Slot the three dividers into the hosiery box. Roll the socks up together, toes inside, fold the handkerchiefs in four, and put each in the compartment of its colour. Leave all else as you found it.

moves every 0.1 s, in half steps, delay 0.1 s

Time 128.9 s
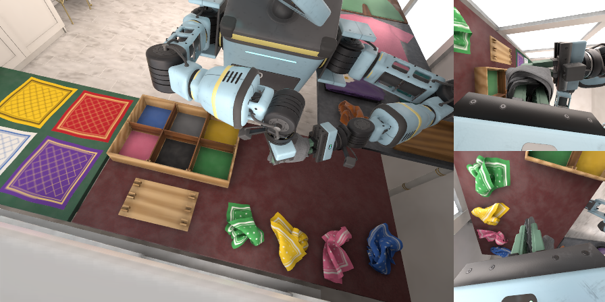C559 R546633324518598504477500597010e470587361 L554624327404518477476407528012e679600363

R486504497
R486504497
R486502497
R486502497
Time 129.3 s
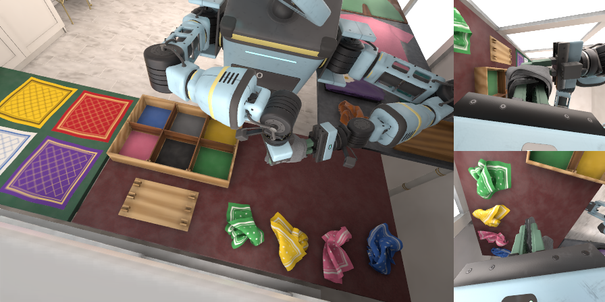C559 R544633324517598504477500597010e469588361 L554624327404518477476407528012e679600363

R486502497
R488502498
R493502497
R494502498
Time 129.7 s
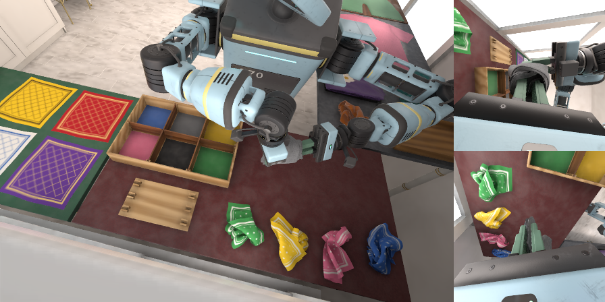C559 R541633323517598504477500597010e467588361 L555624327404518477476407528012e679600364

hold
hold
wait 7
R496500499
R492500499
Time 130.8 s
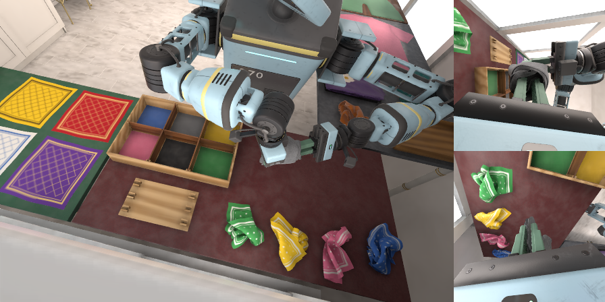C559 R541634323517598504477500597010e466588361 L555624327404518477476407528012e679600364

R486502497
R484504496
R484504496
R484502498
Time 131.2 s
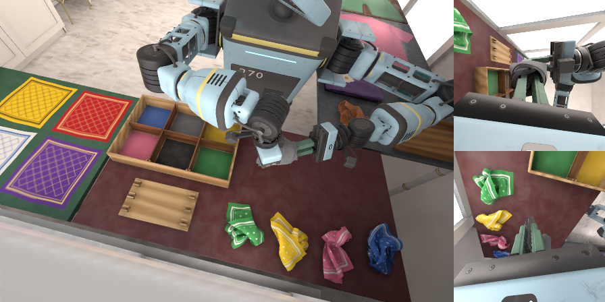C559 R537634322517598504477500597010e464589362 L555624327404518477476407528012e679600364

R484502498
R484504496
R482504495
R482502495
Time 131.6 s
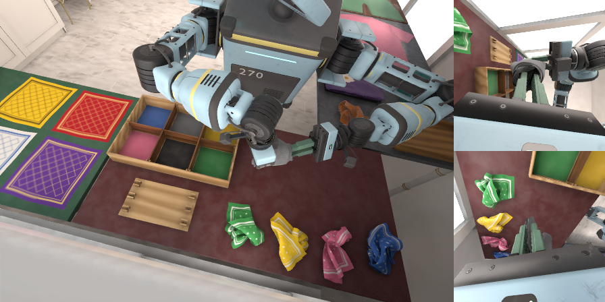C559 R534635322517598504477500597010e462590363 L555624327404518477476407528012e679600364

R484502496
R484502496
R484502496
R482502495e487496506
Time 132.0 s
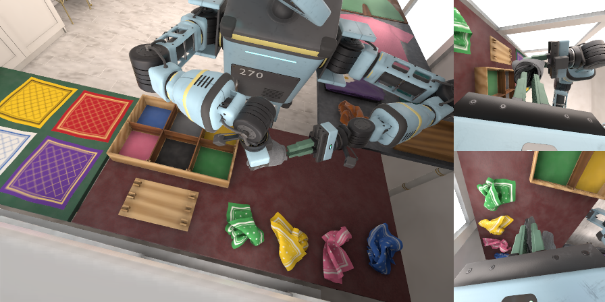C559 R531635321517598504477500597010e459590363 L555624327404518477476407528012e679600364

R482504495e487496506
R484504496
R488502498
R492502499
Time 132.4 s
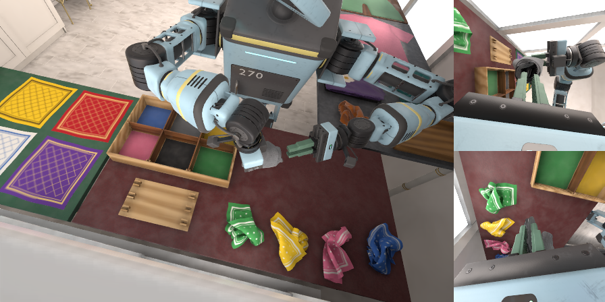C559 R527636320517598504477500597010e457590364 L555624327404518477476407528012e679601363

R496500499
R498500499
hold
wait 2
R492504510500494500500
